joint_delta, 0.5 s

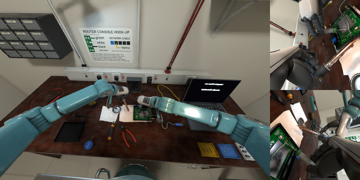R joints 60 33 -82 102 20 -35 4, 530 -25 831, 57 2 -82, 23 96 18, 11, tips 16 34 124, 21 60 127, 4 60 126. L joints 56 35 -62 100 38 -56 -8, 561 120 846, 35 19 -92, -51 86 -1, 16, tips 15 -30 124, 24 -60 126, 7 -61 125. Torso joints 289. Base. Head 3 47. Camera 155 5 1344, 68 4 -73, 6 -100 0

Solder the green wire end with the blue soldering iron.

R500500500501499499500489t501516495i499491497m500495498 L398452479672052291731485t502473489i497514495m499514494 B500500500 E499500
